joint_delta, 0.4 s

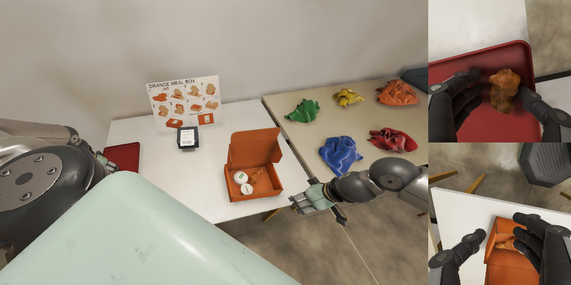R joints 80 45 -98 115 -67 -15 6, 460 -143 165, 10 18 -98, -88 48 0, 40, tips 0 -30 145, 23 28 147, 0 28 147, -23 28 147. L joints 87 101 -144 79 -34 10 8, 147 709 22, 1 0 -100, -44 90 0, 51, tips 0 36 145, 23 -34 147, 0 -33 146, -23 -34 147. Torso joints 844. Base. Head 32 53. Camera 117 41 783, 51 32 -80, 52 -85 0

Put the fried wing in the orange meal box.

R500501500500500500500501t500500500i500500500m500500500r500500500 L500501500501501498500492t500494500i500506500m500505501r500506500 B500500500
